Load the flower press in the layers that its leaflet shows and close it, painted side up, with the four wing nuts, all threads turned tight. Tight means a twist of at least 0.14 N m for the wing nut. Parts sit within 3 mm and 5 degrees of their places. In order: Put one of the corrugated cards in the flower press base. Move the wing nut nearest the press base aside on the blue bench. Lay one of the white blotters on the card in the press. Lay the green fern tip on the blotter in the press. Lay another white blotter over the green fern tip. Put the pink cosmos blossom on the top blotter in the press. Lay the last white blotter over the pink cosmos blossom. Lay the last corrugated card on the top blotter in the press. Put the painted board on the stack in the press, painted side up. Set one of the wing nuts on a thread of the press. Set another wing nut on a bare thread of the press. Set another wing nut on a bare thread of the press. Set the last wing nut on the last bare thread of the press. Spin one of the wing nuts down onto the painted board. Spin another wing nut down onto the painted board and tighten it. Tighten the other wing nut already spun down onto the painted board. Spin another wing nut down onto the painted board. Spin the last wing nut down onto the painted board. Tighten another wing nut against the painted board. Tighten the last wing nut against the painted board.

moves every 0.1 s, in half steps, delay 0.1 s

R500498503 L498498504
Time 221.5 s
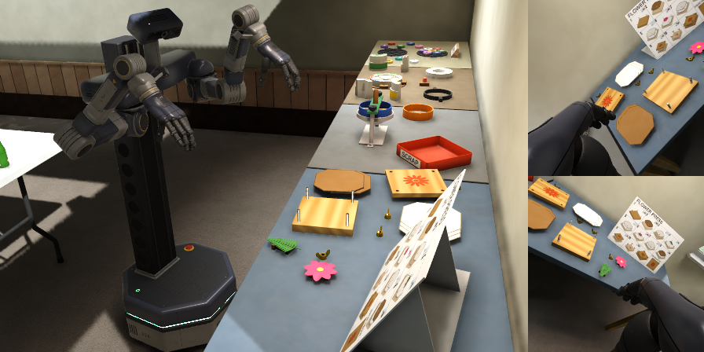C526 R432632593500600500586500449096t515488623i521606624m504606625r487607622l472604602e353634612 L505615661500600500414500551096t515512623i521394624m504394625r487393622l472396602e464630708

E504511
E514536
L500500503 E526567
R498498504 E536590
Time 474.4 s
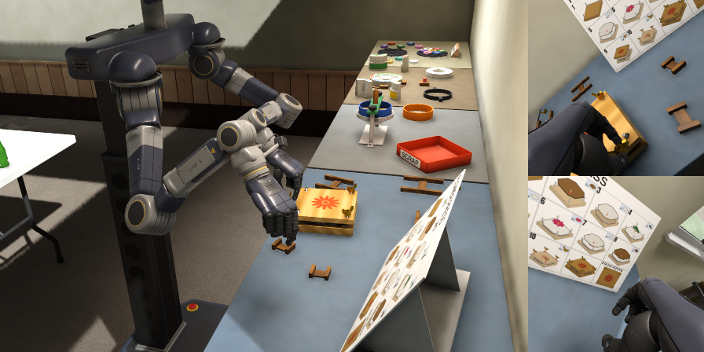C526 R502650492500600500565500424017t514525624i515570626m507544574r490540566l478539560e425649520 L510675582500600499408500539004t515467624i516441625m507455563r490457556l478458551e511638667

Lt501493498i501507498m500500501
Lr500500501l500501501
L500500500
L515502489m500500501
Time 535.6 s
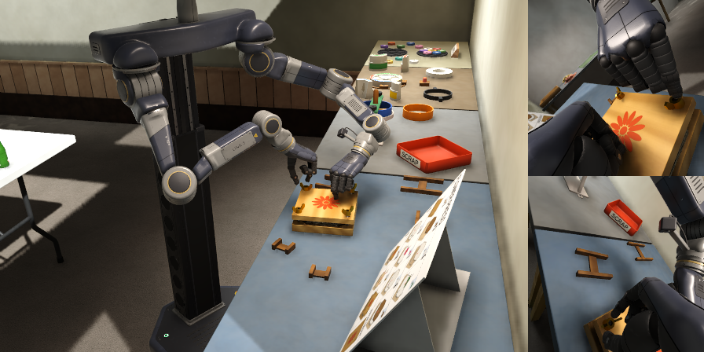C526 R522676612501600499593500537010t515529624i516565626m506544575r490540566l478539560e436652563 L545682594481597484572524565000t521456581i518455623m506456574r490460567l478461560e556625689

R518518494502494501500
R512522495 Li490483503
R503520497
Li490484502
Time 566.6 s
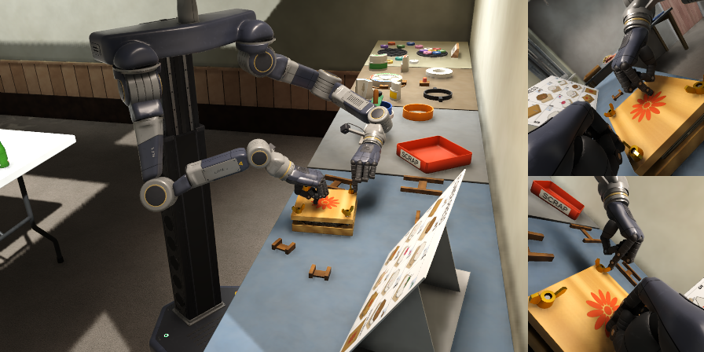C526 R530682588526597501597474504000t521544580i518542622m506544575r490540566l478538560e419664575 L561679600484594470544534583000t521456580i517452625m506456574r490460567l478461560e549629703

L505486504
Ri500498499 L503472497i499498501
L496460486i500501500
L486462464e519480484
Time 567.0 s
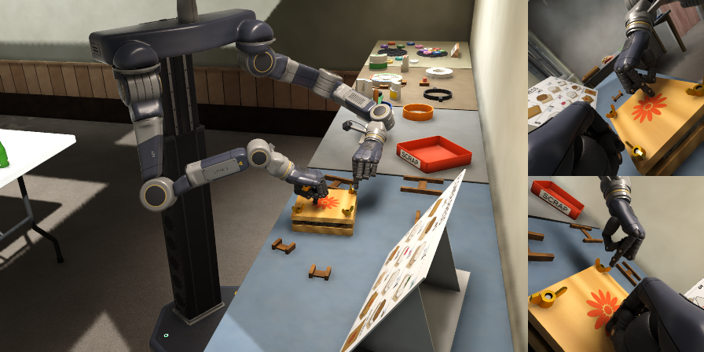C526 R530682588526597501597474504000t521544580i518542622m506544575r490540566l478538560e419664575 L562676601483594470544534583000t521456580i517451625m506456574r490460567l478461560e550627703

Ri499499499 L475480431e525486458
L466494408e528496437
L462502402e524502429
Ri500498499 L466502416e518500439
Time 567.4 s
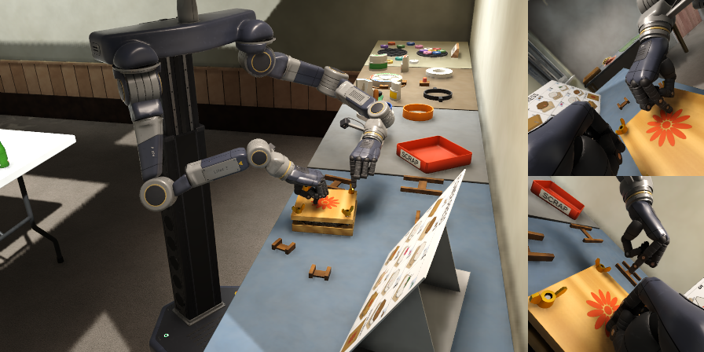C526 R530682588526597501597474504000t521544580i518542622m506544575r490540566l478538560e419664575 L557671588483594471544534583000t521456580i517453624m506456574r490460567l478461560e555624694

L475500440e512498452
Ri500497499 L484500463e506500471
L493500484e502502488
Ri500496498 Le500502497
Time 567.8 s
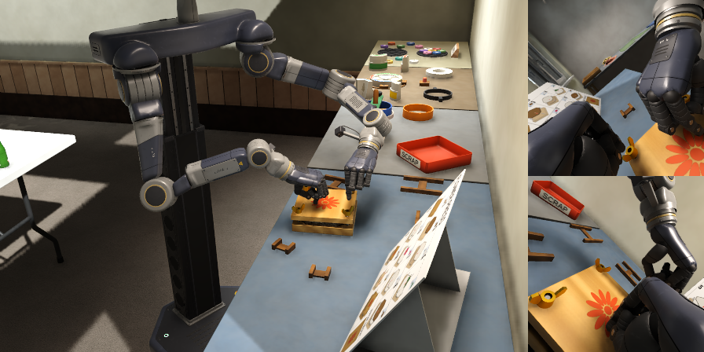C526 R530682588526597501597474504000t521544580i518542622m506544575r490540566l478538560e419664575 L552672574483594471544534583000t521456580i517453624m506456574r490460567l478461560e558624683

Ri501496498
hold
Ri501495498
hold
L496500499
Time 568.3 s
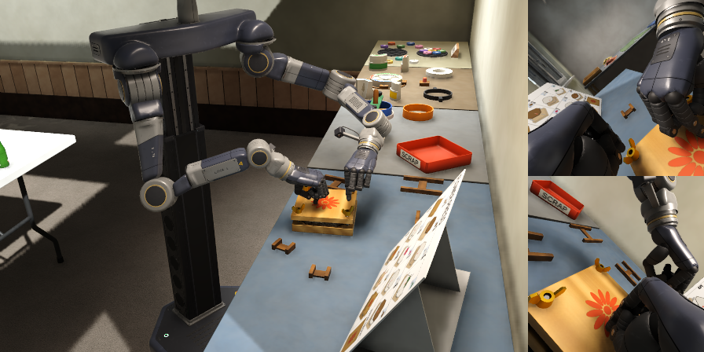C526 R531682587526597501597474504000t521544580i519541622m506544575r490540566l478538560e419664575 L552672573483594470544534583000t521456580i517453624m506456574r490460567l478461560e558624683

hold
L496500499
hold
Ri500496498
hold
Ri500497498 L497508503498500499500
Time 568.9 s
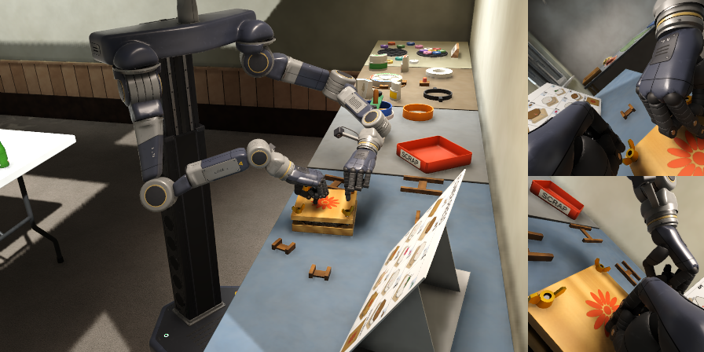C526 R531682588526597501597474504000t521544580i519541622m506544575r490540566l478538560e419664575 L551672573483594470544534583000t521456580i517453624m506456574r490460567l478461560e558624683

L497522510498498499500
L498528509
Ri500497499 L499526504
L504518498
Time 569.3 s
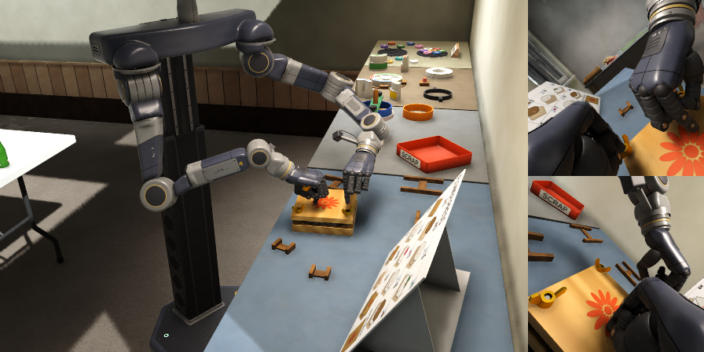C526 R531682588526597501597474504000t521544580i518541622m506544575r490540566l478538560e419664575 L551675575484594469544534583000t521456580i517453624m506456574r490460567l478461560e556627685

Ri500497498 L511508493
Ri500497498 L517500483e507494480
Ri500497498 L520498473e509492468
L510500464e507496464
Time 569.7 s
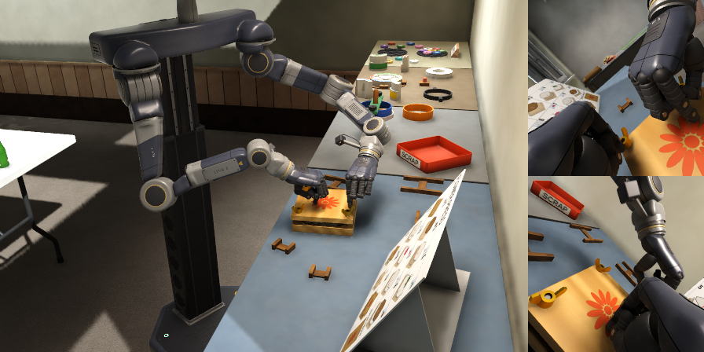C526 R530682588526597501597474504000t521544580i518542622m506544575r490540566l478538560e419664575 L554678573484594470544534583000t521456580i517453624m506456574r490460567l478461560e556628682

L490500460e506496465
L471498470
Ri500496498 L458500485i499497501
L455500506i499496501
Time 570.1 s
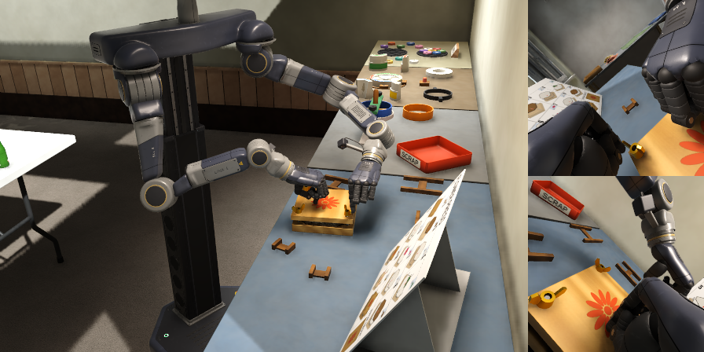C526 R531682588526597501597474504000t521544580i518541621m506544575r490540566l478538560e419664575 L553678566484594470544534583000t521456580i518454624m506456574r490460567l478461560e557627676

L462500526
Ri501495498 L482500537
L501502543i500497501e493500539
Ri501494497 L521500534e495498527
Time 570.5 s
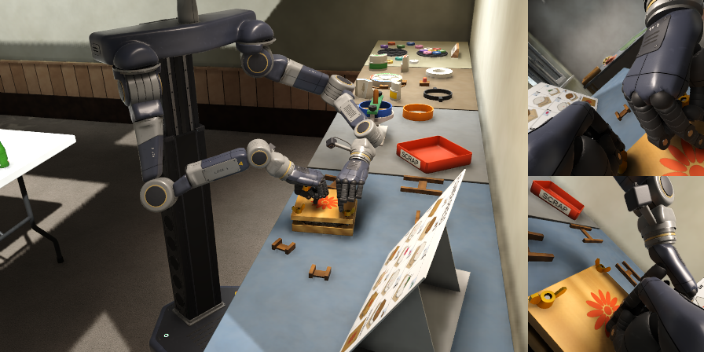C526 R531682588526597501597474504000t521544580i518541622m506544575r490540566l478538560e419664575 L546678570484594469544534583000t521456580i517452624m506456574r490460567l478461560e556628681

L536500520e499498510
L541500498
Ri500493497 L538500480i500501500
R493524502499498504500i500492496 L521500466
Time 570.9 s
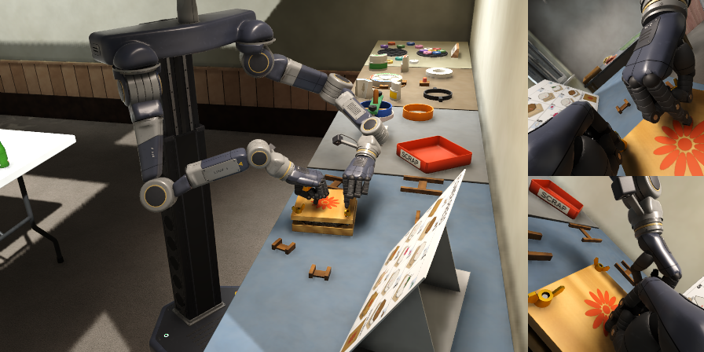C526 R531682587526597501597474503000t521544580i520541622m506544575r490540566l478538560e419664575 L552678575484594470544534583000t521456580i517450625m506456574r490460567l478461560e556628684

Ri500494497 L502498457i499500500
R493524496 L481498460i499500500
Ri502494497 L465500470e503496481
Ri501495498 L455502491e500496503
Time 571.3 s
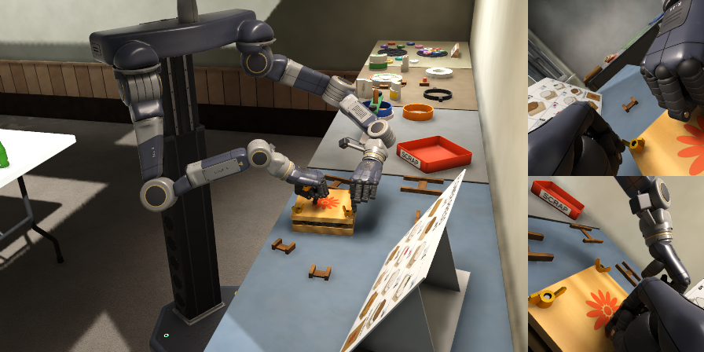C526 R531682588526597501596474504000t521544580i519539621m506544575r490540566l478538560e419664575 L554678567484594470543534583000t521456580i517453624m506456574r490460567l478461560e557628676

L456500512e497500521
Ri500498499 L468500531e496504536
Ri499500499 L486500541e493504542
Ri499500499 L509500539e493502536
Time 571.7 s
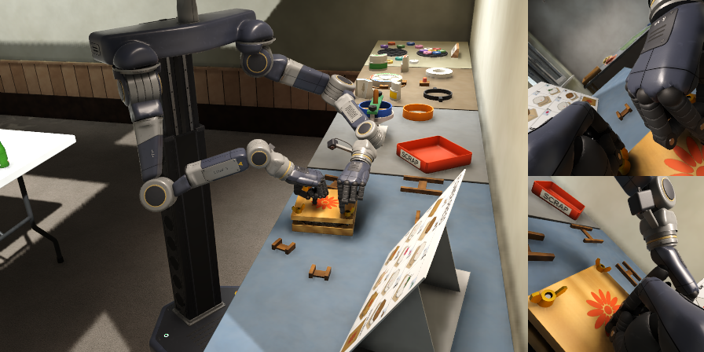C526 R530682588526597501596474504000t521543581i518540622m506544575r490540566l478538560e419664575 L546678569484594470544534583000t521456580i517451625m506456574r490460567l478461560e557628680

Ri498501500 L528502532e493502523
Ri497502500 L539502512e497502503
R498524496i497503500 L542500494i500502499e504500483
Ri497503501 L532500475i500503499e507498467
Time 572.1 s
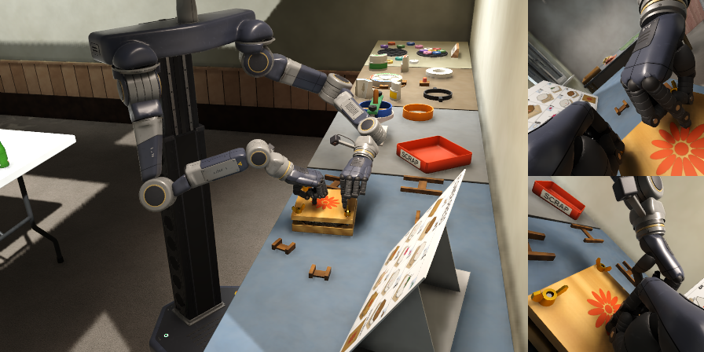C526 R530682588526597501597474504000t521542581i518541622m506544575r490540566l478538560e419664575 L551678575484594469544534583000t521456580i517450625m506456574r490460567l478461560e556628685

Ri496504501 L518500460e508496460
Ri496504501 L498500456i500502499e507496461
R495526496 L480502462i500499500e503498471
Ri496506501 L466500479e501500490
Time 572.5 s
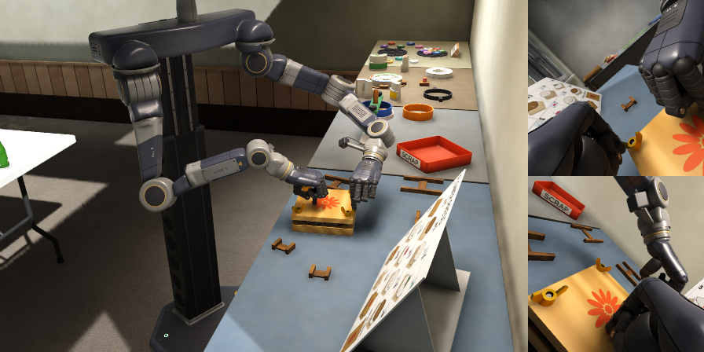C526 R530682588526597501597474505000t521542581i518541622m506544575r490540566l478538560e419664575 L555678569484594470544534583000t521456580i518456623m506456574r490460567l478461560e557628677

R498524496i495506502 L454500498i499495502e499500510
Ri495507502 L461500514i499495502e496502523
L478500523i499496502e497500529
Ri496506501 L492502525
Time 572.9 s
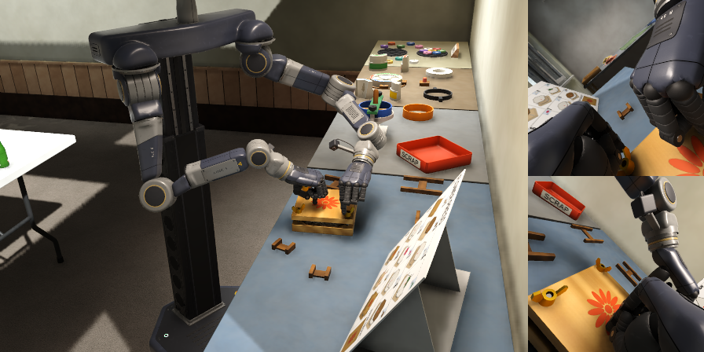C526 R530682588526597502596474505000t521543581i518542622m506544575r490540566l478538560e419664575 L547678567484594470544534583000t521456580i517452624m506456574r490460567l478461560e557628678

Ri495506502 L500502521
Ri495506502 L501502511i500502499
Ri495507502 Li500502499
hold
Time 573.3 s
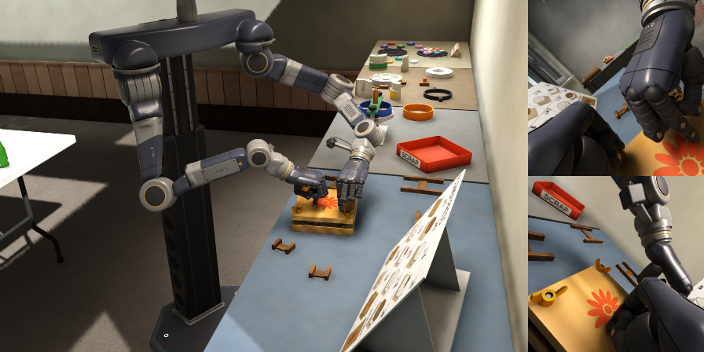C526 R530682588526597501596474504000t521544580i518542622m506544575r490540566l478538560e419664575 L546679571484594469543534583000t521456580i517451625m506456574r490460567l478461560e556628682

Ri494509502 L500500500
hold
Ri494509503
L502500501i499498501
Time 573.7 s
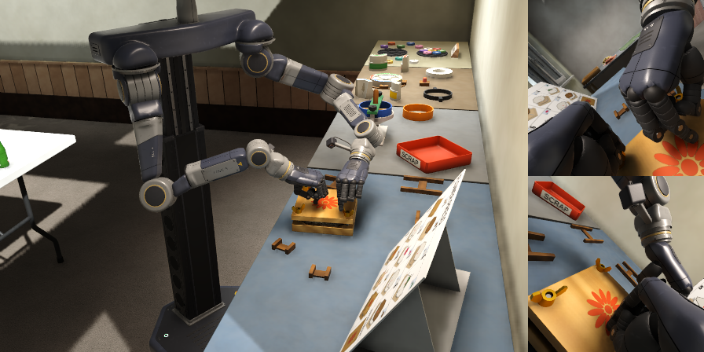C526 R530682588526597502596474505000t521544580i518543622m506544575r490540566l478538560e419664575 L546679571484594470544534583000t521456580i517454624m506456574r490460567l478461560e556628682

Ri495506502
Ri495506502 L502500501i499497501
Ri496504502
Ri496505502
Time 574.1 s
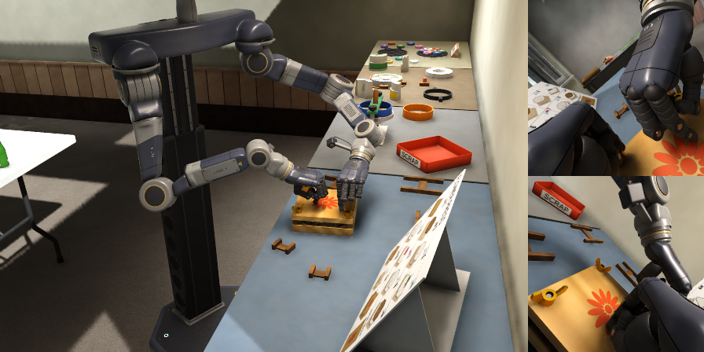C526 R530682588526597501596474505000t521544580i518544622m506544575r490540566l478538560e419664575 L547679572484594470544534583000t521456580i517452625m506456574r490460567l478461560e556628682

Ri497502501 Li500501500
Ri497502501 L500500500
L502500504
Ri498501501 L505500507
L506500508i500502499
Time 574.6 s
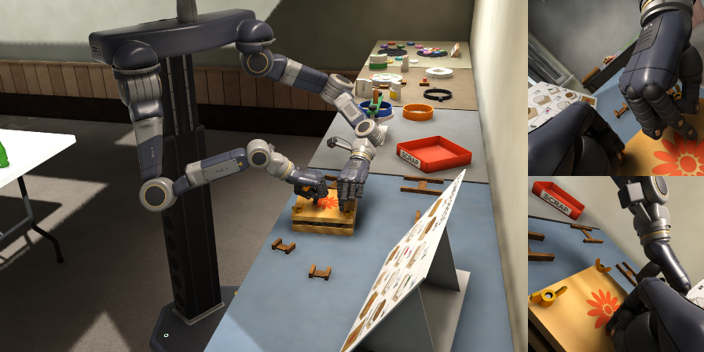C526 R530682588526597502596474504000t521544580i518542622m506544575r490540566l478538560e419664575 L547679572484594470544534583000t521456580i517450625m506456574r490460567l478461560e556628682

R495526496 L508502509
Ri497503500 L509502508
L510500506
Ri497503500 L510500503i501503499
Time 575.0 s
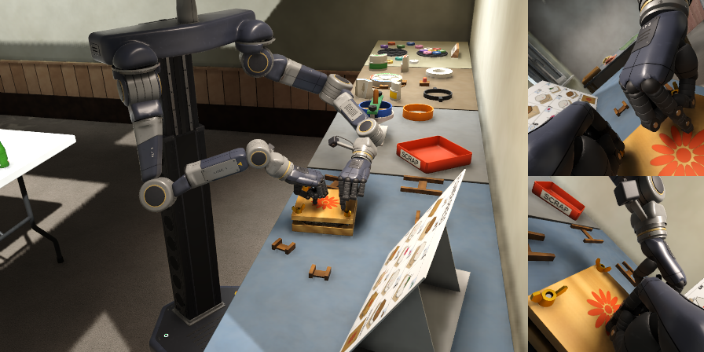C526 R530682588526597501596474504000t521543580i518542622m506544575r490540566l478538560e419664575 L549679574484594470544534583000t521456580i517450625m506456574r490460567l478461560e556629684

Ri497504501 L512500502i501504499
Ri496505501 L513500500
L511500499i501505498
Ri496506501 L511500496i500503499
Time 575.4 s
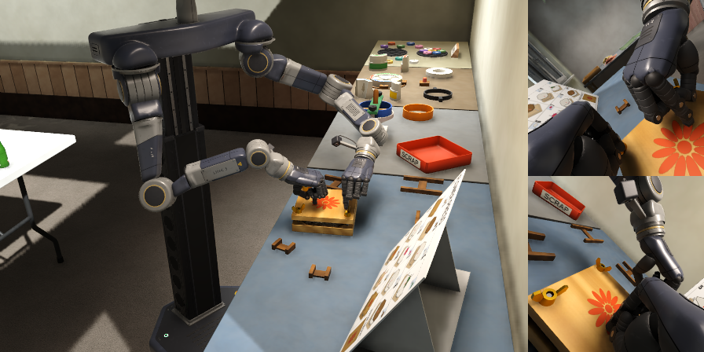C526 R530682588526597501596474505000t521543581i518542622m506544575r490540566l478538560e419664575 L551679575484594470544534583000t521456580i518452625m506456574r490460567l478461560e556629684

Ri495507502 L511500493
Ri495508502 L511500493i500502499
Ri495508502 L509500492i499499500
Ri495508502 L508500491i499498501
